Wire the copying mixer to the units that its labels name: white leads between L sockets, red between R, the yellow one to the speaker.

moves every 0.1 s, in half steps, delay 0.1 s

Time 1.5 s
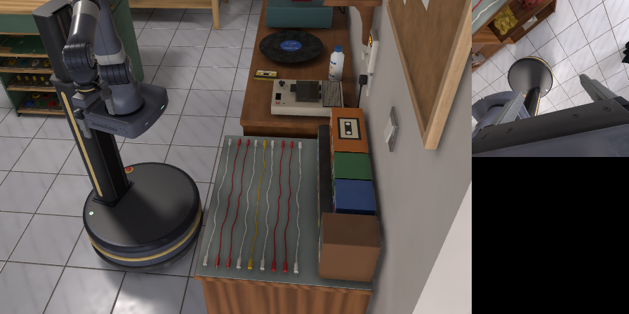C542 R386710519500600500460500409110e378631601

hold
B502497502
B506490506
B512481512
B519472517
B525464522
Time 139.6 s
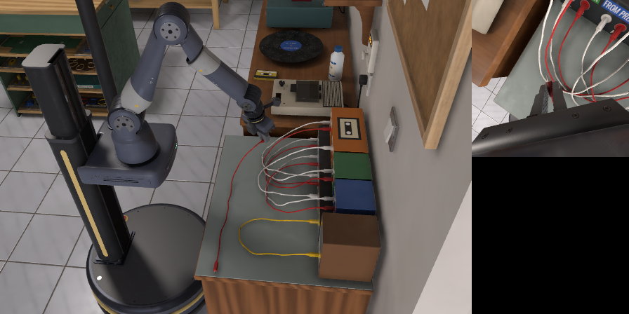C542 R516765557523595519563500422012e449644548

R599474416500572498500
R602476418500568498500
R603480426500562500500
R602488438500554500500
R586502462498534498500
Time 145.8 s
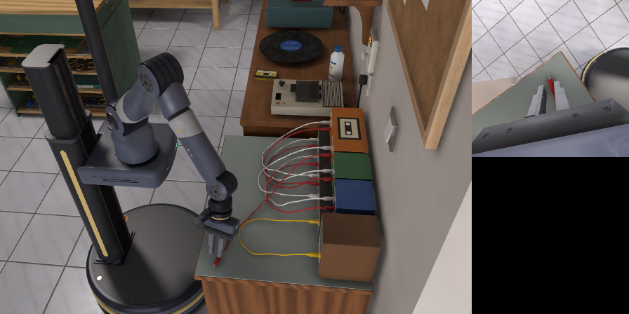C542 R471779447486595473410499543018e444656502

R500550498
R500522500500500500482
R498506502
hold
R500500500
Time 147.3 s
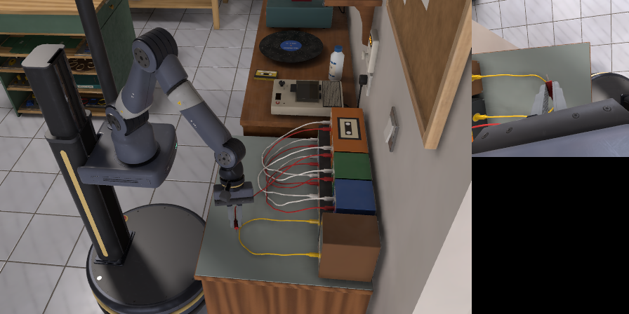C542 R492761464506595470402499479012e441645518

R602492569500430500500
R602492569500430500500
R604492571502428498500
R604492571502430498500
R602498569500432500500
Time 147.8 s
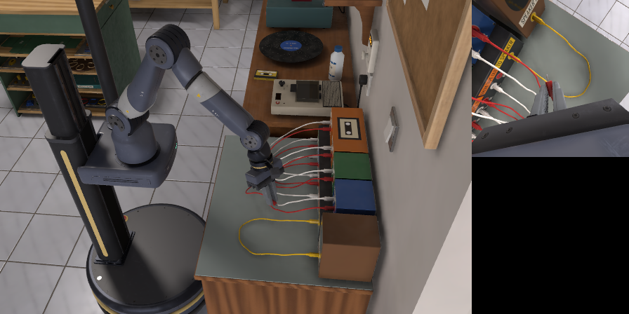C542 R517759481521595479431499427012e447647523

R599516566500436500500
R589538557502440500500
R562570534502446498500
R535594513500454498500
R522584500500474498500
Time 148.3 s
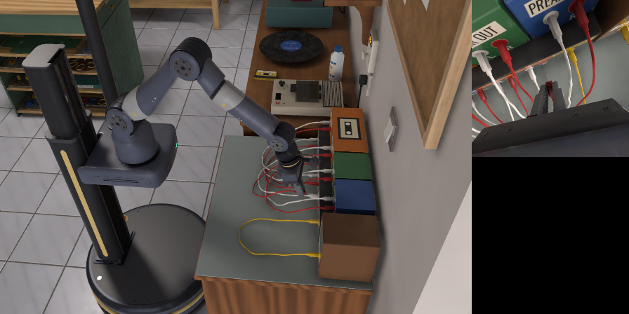C542 R541772494529595495484499401012e464661522

R520560498
R510530498
R502508500500500500500
R498498498
hold
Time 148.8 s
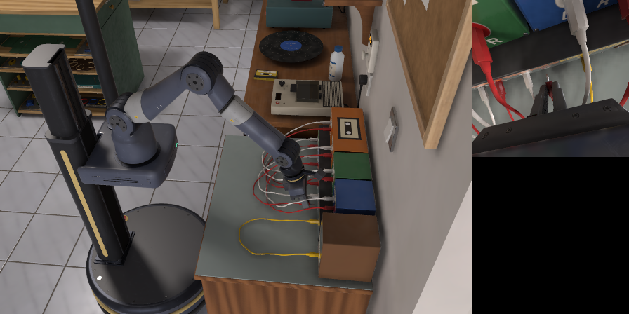C542 R544781494530595496488500401012e468668521

hold
hold
R508498498500500502500
R516496497501498504500
R518496496
R516498497
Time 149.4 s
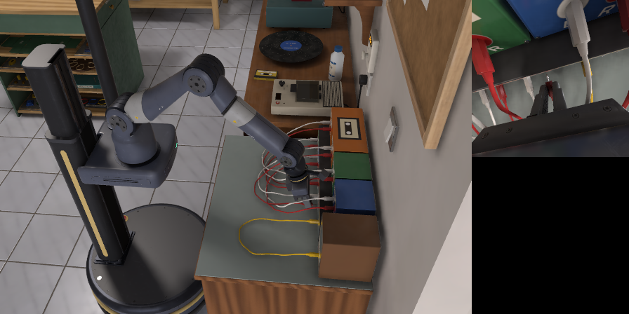C542 R546780493528596497488500401012e470669520

R516500499500500498500
R516498497499500496500
R518498496499500496500
R520498496499500496500
R522498498
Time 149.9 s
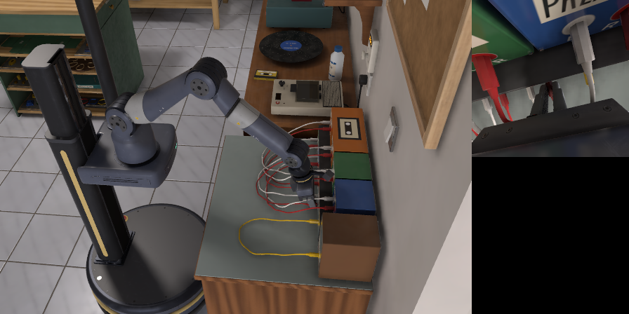C542 R549780493528596497489500401012e471672520

R520498496
R518498496499500494500
R516498497
R506498499499500496500
R498498498500500498500
R496498499
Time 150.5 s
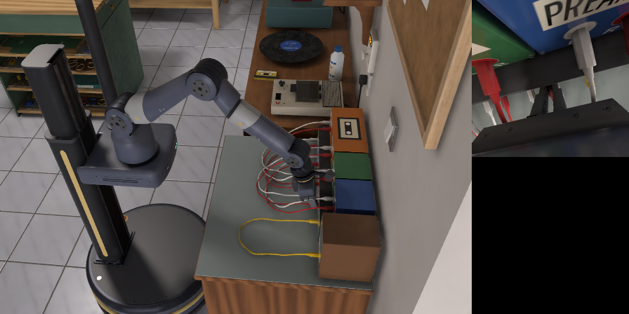C542 R550780493528596497489500401012e472672520

R496498501500500500500
hold
hold
hold
hold
R496498501500500500510
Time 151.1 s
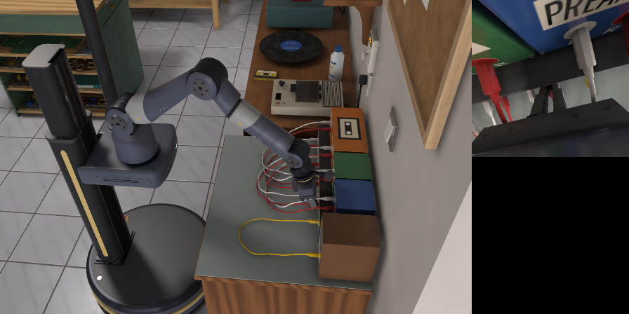C542 R550780493528596497488500401012e472672520

R496498501500500500507
hold
hold
R494484499
R484456501
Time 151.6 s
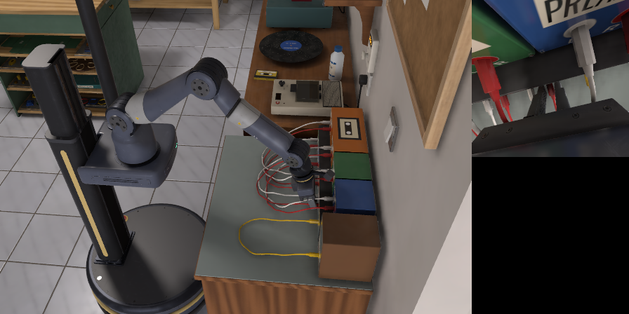C542 R549779493528596497489500401019e471671520

R462430506499500496500
R435416513498500492500
R412416520498500490532
R395426527500502488500
R388438531500500488500
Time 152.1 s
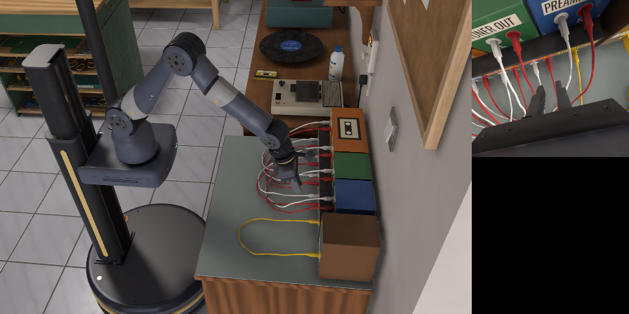C542 R534761496534594495488499401027e457654524

R386444531500500488500
R384446534500500488500
R386446533498500488500
R400452529498500490500
R423464522501500494500
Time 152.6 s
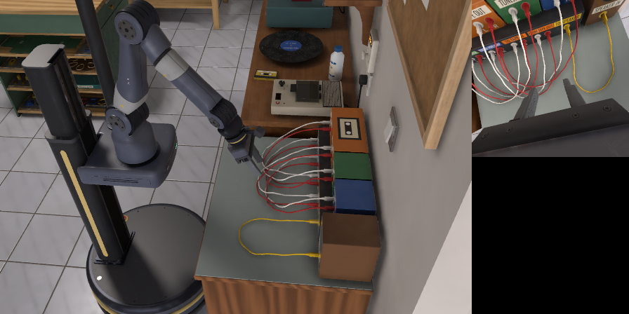C542 R503746505545589494488499401051e427635535

R451478512
R478492504500500500500
R496498501
hold
hold
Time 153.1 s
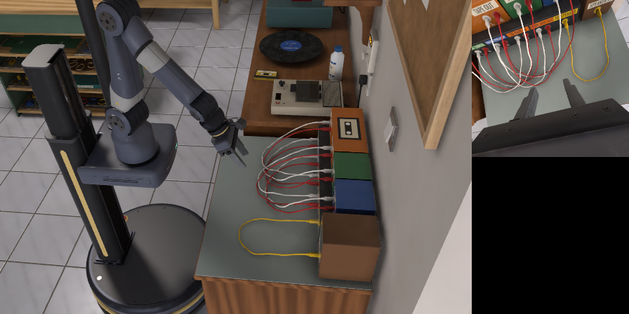C542 R495742508547588494488499401051e414631540

hold
hold
R502502498
hold
hold
hold
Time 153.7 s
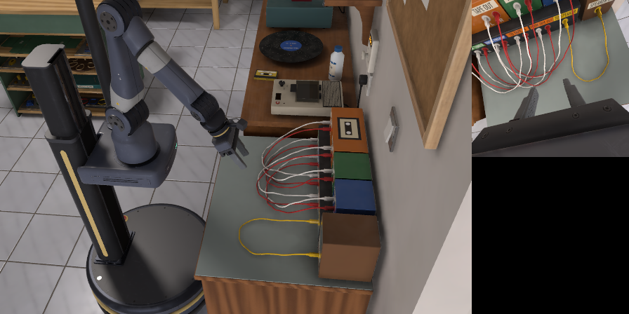C542 R495743508547588494488500401051e415631540

hold
hold
hold
hold
hold
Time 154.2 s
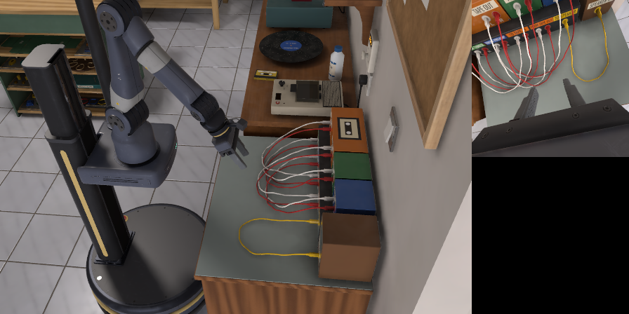C542 R495742508547588494488500401051e415631540

hold
hold
hold
hold
hold
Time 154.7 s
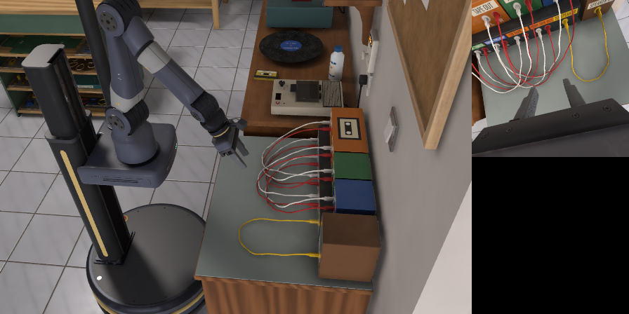C542 R495742508547588494488500401051e415631540

done
